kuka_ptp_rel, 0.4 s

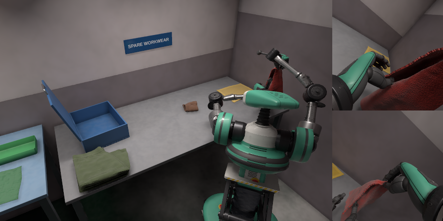R joints 154 9 -89 63 -116 101 -112, 643 -55 397, 36 -18 -92, 82 -42 40, 0, tips 16 40 124, 22 54 126, 5 53 124, -13 47 122, -27 48 109. L joints 113 23 -78 109 16 -102 162, 656 10 235, 89 -39 -25, -40 -91 0, 36, tips 15 -22 124, 21 -72 126, 4 -73 125, -12 -73 121, -27 -75 109. Torso joints 90. Base. Camera -965 88 1003, 76 35 -55, 39 -92 -4

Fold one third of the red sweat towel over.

L: GRIP(36.2)
